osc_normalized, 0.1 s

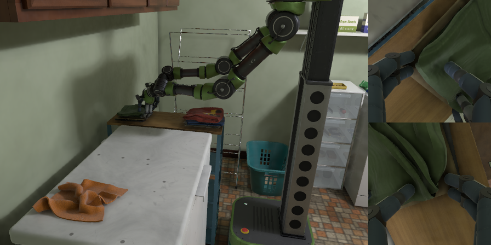R 787 -75 902, 32 18 -93, -28 -92 -28, 43, tips 0 -30 146, 12 28 147, -12 33 147. L 791 49 906, 41 -12 -91, 67 -64 38, 41, tips 0 29 146, 12 -28 147, -12 -30 147. Base. Camera 217 1648 1496, 19 -91 -36, -98 -21 2

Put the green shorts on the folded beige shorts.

[-0.013, -0.010, -0.002, 0.000, 0.000, 0.000, 0.34, 0.000, 0.000, 0.000, 0.000, 0.000, 0.000, 0.000, -0.008, 0.000, -0.013, 0.009, 0.001, 0.000, 0.000, 0.000, 0.32, 0.000, 0.000, 0.000, 0.000, 0.000, 0.000, 0.000, 0.009, 0.004, 0.000, 0.000, 0.000]
